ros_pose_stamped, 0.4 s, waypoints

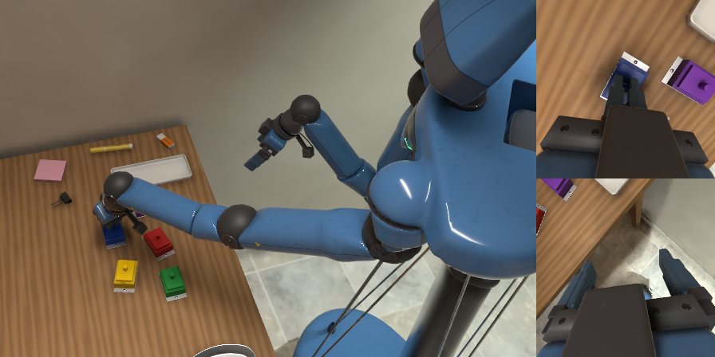R 468 -189 169, 50 0 -87, 0 -100 0, 94. L 766 89 51, 29 -18 -94, -53 -85 0, 10. Camera 119 1047 1497, 16 -65 -74, -94 -32 7
right_pose: {position: {x: 0.4679, y: -0.1893, z: 0.1687}, orientation: {x: -0.966, y: 0.000, z: -0.259, w: 0.002}}
right_gripper: {position: 0.0940}
left_pose: {position: {x: 0.7661, y: 0.0886, z: 0.0506}, orientation: {x: 0.947, y: -0.271, z: 0.167, w: 0.048}}
left_gripper: {position: 0.0104}

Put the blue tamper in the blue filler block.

right_pose: {position: {x: 0.4684, y: -0.1893, z: 0.1685}, orientation: {x: -0.966, y: 0.000, z: -0.258, w: 0.002}}
left_pose: {position: {x: 0.7661, y: 0.0887, z: 0.0492}, orientation: {x: 0.947, y: -0.271, z: 0.164, w: 0.048}}
left_gripper: {position: 0.0264}
